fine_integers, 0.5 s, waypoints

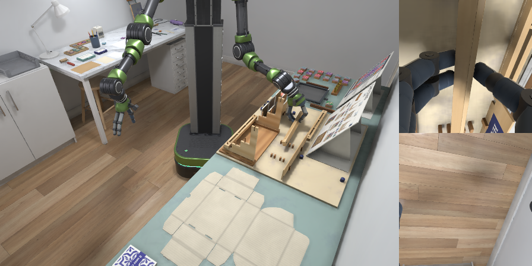R 691 -326 137, 19 -3 -98, 96 -22 19, 126, tips 0 -75 146, 12 74 147, -12 74 147. L 481 553 68, 16 19 -97, 43 87 24, 12, tips 0 15 145, 12 -15 146, -12 -15 146. Base. Camera 1711 167 914, -78 -10 -61, -10 99 -3
69107,-32556,13716,23418,18633,1879,12610,0,-7488,14558,1152,7365,14673,-1151,7365,14673,48067,55270,6804,7012,29300,3404,1236,0,1455,14477,1152,-1469,14641,-1151,-1512,14629,0,0,0

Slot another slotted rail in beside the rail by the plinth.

69119,-32566,13713,23409,18624,1893,12610,0,-7483,14560,1151,7360,14675,-1152,7360,14675,44119,57046,6747,7308,30401,-3321,60,0,-439,13608,1152,4,14062,-1152,-156,14085,3,-1,2
